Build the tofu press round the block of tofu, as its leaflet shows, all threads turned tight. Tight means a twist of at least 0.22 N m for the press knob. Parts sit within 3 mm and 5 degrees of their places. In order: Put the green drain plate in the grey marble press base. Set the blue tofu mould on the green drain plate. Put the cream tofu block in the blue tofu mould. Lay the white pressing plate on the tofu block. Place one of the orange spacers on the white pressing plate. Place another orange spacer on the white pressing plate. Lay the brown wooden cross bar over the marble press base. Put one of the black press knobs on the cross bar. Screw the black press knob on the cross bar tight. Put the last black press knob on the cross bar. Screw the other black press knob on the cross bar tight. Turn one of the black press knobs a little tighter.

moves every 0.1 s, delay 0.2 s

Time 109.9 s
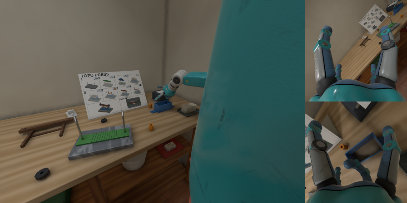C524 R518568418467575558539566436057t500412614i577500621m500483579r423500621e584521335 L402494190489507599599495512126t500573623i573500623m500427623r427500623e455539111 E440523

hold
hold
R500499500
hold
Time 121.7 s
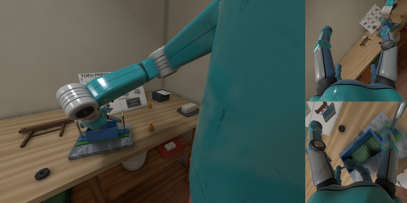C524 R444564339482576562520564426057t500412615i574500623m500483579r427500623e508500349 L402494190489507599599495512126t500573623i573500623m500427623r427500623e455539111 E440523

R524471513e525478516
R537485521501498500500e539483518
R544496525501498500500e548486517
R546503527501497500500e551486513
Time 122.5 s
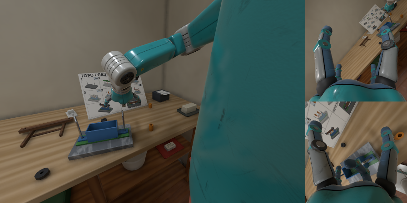C524 R471550355478575562524566429057t500412614i574500623m500483579r427500623e542483360 L402494190489507599599495512126t500573623i573500623m500427623r427500623e455539111 E440523

R546507527501496500500
R546508526501496500500
R544507525501497500500
R532505518501498500500e528488490
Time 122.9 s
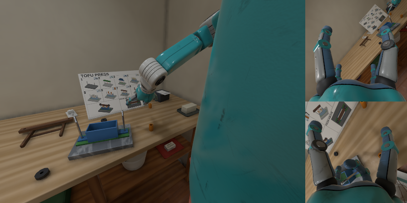C524 R491554367474574562528567431057t500412614i574500623m500483579r427500623e563473357 L402494190489507599599495512126t500573623i573500623m500427623r427500623e455539111 E440523

R519503511e519498493
R512502507500499500500e516504494
R511501507e518507493
R512502506500499500500e521512491
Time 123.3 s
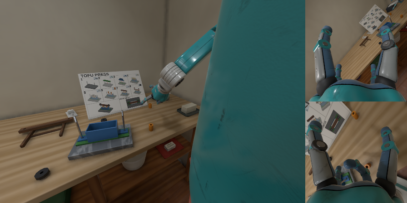C524 R503556374472574561529568432057t500412614i574500623m500483579r427500623e573470354 L402494190489507599599495512126t500573623i573500623m500427623r427500623e455538111 E440523

R512502506e521511491
R512501506501499500500e521512490
R512501507e522513489
R517503509500499500500e528518485
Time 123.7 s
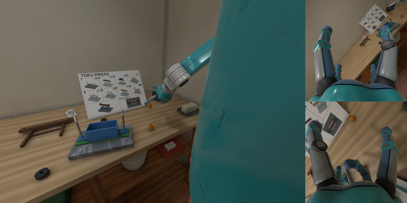C524 R507557377471574561530568433057t500412614i574500623m500483579r427500623e582475350 L402494190489507599599495512126t500573623i573500623m500427623r427500623e455539111 E440523

R522503513501498500500e531520480
R525504514e529515480
R526504515501499501500e525509481
R533506519501498501500e524507479
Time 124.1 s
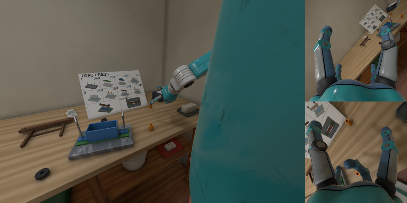C524 R515559382469573561532568434057t500412614i574500623m500483579r427500623e594482342 L402494190489507599599495512126t500573623i573500623m500427623r427500623e455539111 E440523

R541508523501497500500e526506476
R546509526501497500500e526508474
R547510526501497500500e521512476
R546510526501497500500e515510481
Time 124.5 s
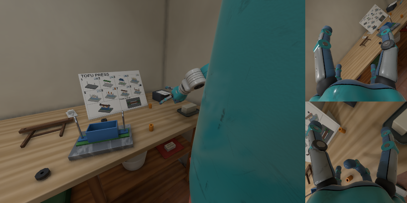C524 R531562391467572561534569436057t500412614i574500623m500483579r427500623e605484332 L402494190489507599599495512126t500573623i573500623m500427623r427500623e455539111 E440523

R545510526501497500500e510504487
R544510525501497500500e502499498
R542510523501498500500e497494505
R533507520501499500500
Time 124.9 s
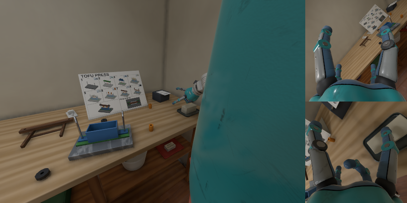C524 R553568404463571560537570439057t500412614i574500623m500483579r427500623e609486327 L402494190489507599599495512126t500573623i573500623m500427623r427500623e456539111 E440523

R523504514501499500500
R511501507
R504499502
hold
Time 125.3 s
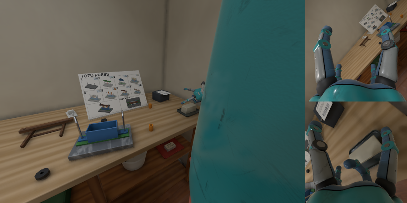C524 R564570410462570560537571441057t500412614i574500623m500483579r427500623e606483331 L402494190489507599599495512126t500573623i573500623m500427623r427500623e455539111 E440523

R500499500
Rt500495497i497500501r502500501
Rt500500501
Rt500501501
Ri499500500
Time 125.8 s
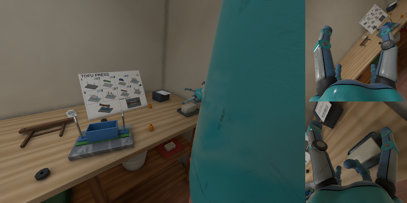C524 R564570411462570560537571441059t500410613i573500623m500483579r428500623e606483331 L402494190489507599599495512126t500573623i573500623m500427623r427500623e455539111 E440523

Rt500501500
hold
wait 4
R499506499
R498514499501501501500
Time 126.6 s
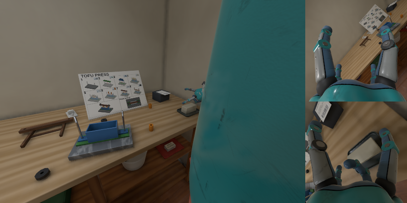C524 R564570411462570560537571441057t500412614i571500623m500483579r429500624e606483331 L402494190489507599599495512126t500573623i573500623m500427623r427500623e455539111 E440523

R498518499
R499518500
R500515500
R500511500
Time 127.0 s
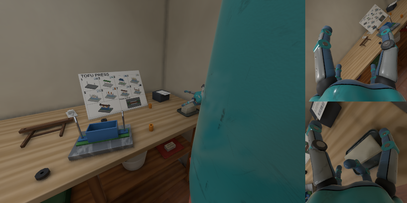C524 R563576410462569561536572441057t500412614i571500623m500483579r429500624e606491330 L402494190489507599599495512126t500573623i573500623m500427623r427500623e455539111 E440523

R500506500
hold
hold
hold
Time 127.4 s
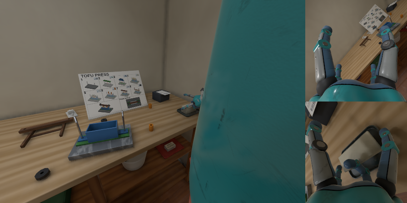C524 R563581410462569561536572441057t500412614i571500623m500483579r429500624e605494330 L402494190489507599599495512126t500573623i573500623m500427623r427500623e455539111 E440523

R500500500
R500501500
hold
hold
hold
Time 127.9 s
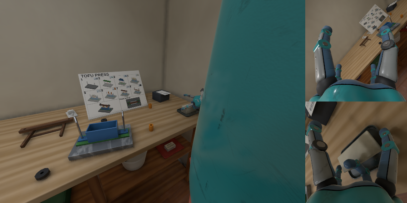C524 R563581411462569561536572441057t500412614i571500623m500483579r429500624e605494330 L402494190489507599599495512126t500573623i573500623m500427623r427500623e455539111 E440523

Ri494500500r505500500
Ri493500501r506500501
Ri493500501r506500501
Ri492500500r507500500
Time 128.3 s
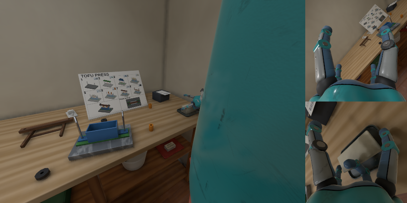C524 R563581410462569561536572441057t500412614i567500624m500483579r432500624e605494330 L402494190489507599599495512126t500573623i573500623m500427623r427500623e455539111 E440523

Ri493500500r506500500
Ri493500500r506500500
Ri493500499r507500499
Rt500498499i492500499r507500499
